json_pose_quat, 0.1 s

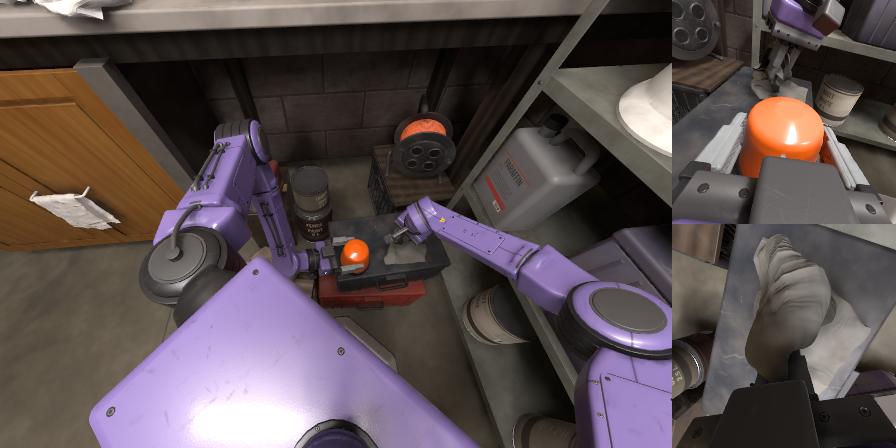R 534 96 437, 24 13 -96, -18 -97 -18, 14. L 371 185 439, 79 -58 -22, -59 -81 0, 86. Camera 104 43 1098, 41 33 -85, 63 -78 0
{"right": {"position": [0.534, 0.096, 0.437], "rotation": [0.080, -0.985, 0.102, -0.114], "gripper": 0.014}, "left": {"position": [0.371, 0.185, 0.439], "rotation": [0.195, 0.742, -0.243, 0.593], "gripper": 0.086}}

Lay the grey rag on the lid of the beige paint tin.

{"right": {"position": [0.529, 0.096, 0.419], "rotation": [0.079, -0.985, 0.099, -0.114], "gripper": 0.007}, "left": {"position": [0.372, 0.185, 0.439], "rotation": [0.195, 0.743, -0.242, 0.593], "gripper": 0.076}}
